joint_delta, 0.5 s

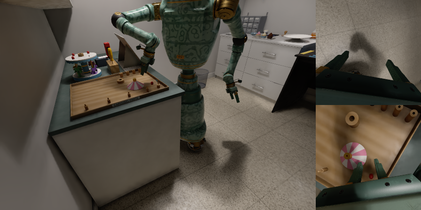R joints 93 23 -112 111 -143 111 134, 398 -147 886, 8 -37 -93, -98 -21 0, 34. L joints -47 15 -13 67 -53 -38 31, -123 392 543, 8 46 -89, 84 45 31, 110. Torso joints 338. Base. Camera 1104 468 1233, -67 -49 -55, -56 83 -6

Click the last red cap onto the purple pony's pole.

R463414518435504491507500 L500500500500499500501500 B500500500
